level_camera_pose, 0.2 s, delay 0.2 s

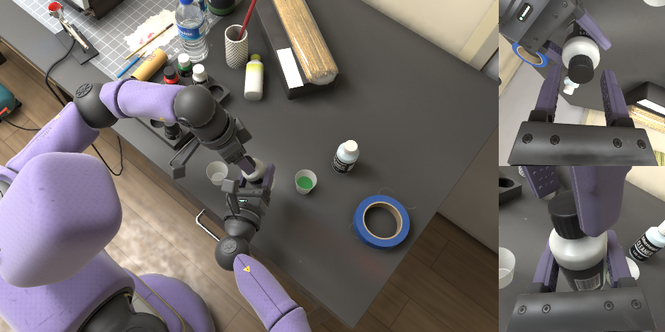R 20 811 352, 27 12 96, 89 -42 -19, 43. L -9 754 349, 41 91 -9, -39 26 88, 40. Camera 920, 0 91 41, 100 0 0
R505703338527512596589458481043 L498688337541591491461526588040

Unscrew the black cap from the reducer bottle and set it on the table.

R505703338527512596589458481037 L499691337541591492460526588040
